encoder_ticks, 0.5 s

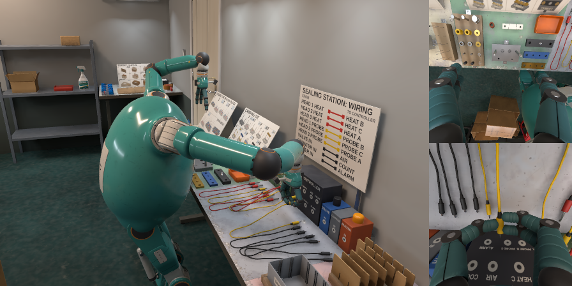R joints 73 70 -66 101 83 -82 -46, 475 -296 72, 2 -4 -100, -6 100 -4, 5, tips 0 -12 129, 12 10 130, -12 10 130. L joints 94 110 -53 124 -59 103 -46, 300 360 337, 0 0 -100, 0 -100 0, 126, tips 0 75 145, 12 -74 147, -12 -74 147. Torso joints 469. Base. Camera -164 -1268 733, 29 89 -34, 95 -31 1
2881,2845,1297,3201,2993,1111,1527,5,0,-12,129,12,10,130,-12,10,130,3117,3294,1448,3459,1382,3218,1520,126,0,75,145,12,-74,147,-12,-74,147,469,0,0,2048

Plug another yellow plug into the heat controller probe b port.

2862,2834,1382,3141,3134,1175,1474,0,0,0,121,12,0,125,-12,1,125,3117,3293,1448,3460,1382,3218,1522,126,0,75,145,12,-74,147,-12,-74,147,469,0,0,2048
